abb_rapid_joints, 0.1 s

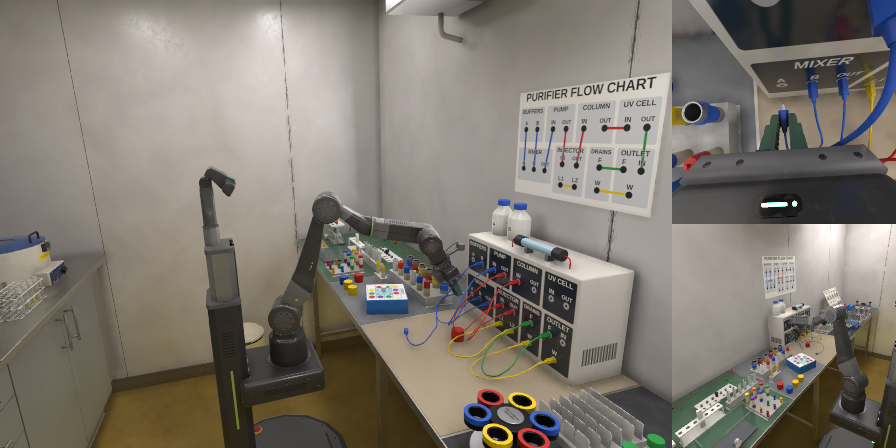R joints 17 30 70 10 52 -20, 646 -218 104, 49 -1 -87, -2 -100 0, 13. Torso joints 306. Base. Camera -120 -1365 683, 27 94 -23, 96 -29 -4
MoveAbsJ [17.3,30.2,69.8,9.9,51.7,-20.2], vmax, fine, tool0;
g_MoveTo 12.7;
Set_torso [306.4];
Set_base [0.0,0.0,0.0];

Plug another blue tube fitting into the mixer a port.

MoveAbsJ [17.1,31.7,68.8,9.9,51.3,-20.0], vmax, fine, tool0;
g_MoveTo 0.0;
